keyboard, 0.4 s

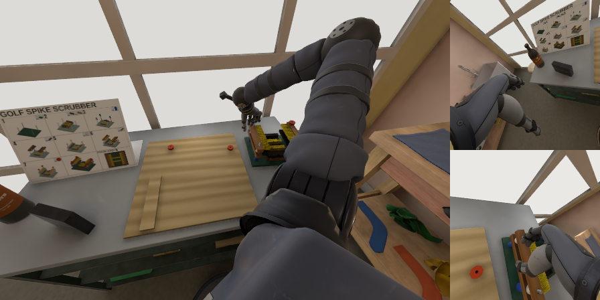R 113 448 628, 1 100 0, 58 -1 81, 41, tips 14 19 124, 24 74 125, 7 75 125, -10 40 66, -21 39 59. L -463 141 -108, 0 100 0, 79 0 -61, 96, tips 15 12 123, 21 -106 124, 4 -106 125, -13 -107 122, -28 -104 102. Base. Head -52 44. Camera 603, 0 70 71, 100 0 0

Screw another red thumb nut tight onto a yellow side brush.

R> a63 f65 s16
